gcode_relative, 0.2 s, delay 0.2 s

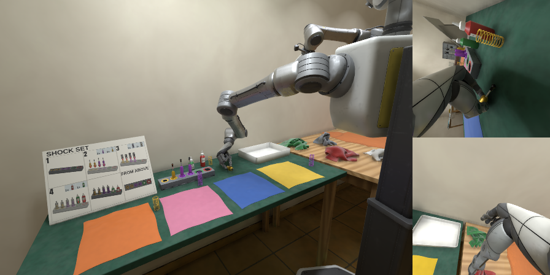R 562 31 498, 0 0 -100, 100 0 0, 104, tips 9 -10 133, 25 112 135, 7 113 135, -11 113 131. L 496 462 20, -58 -25 -78, 40 -92 0, 5, tips 16 -35 134, 17 -62 135, 7 -48 68, -11 -47 60. Base. Camera -537 626 482, 97 -4 -25, -6 -100 -6

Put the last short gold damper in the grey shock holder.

T2 G91 G1 X-8.1 Y1.6 Z28.3 A0.9 B-2.4 C-0.1 S0.0
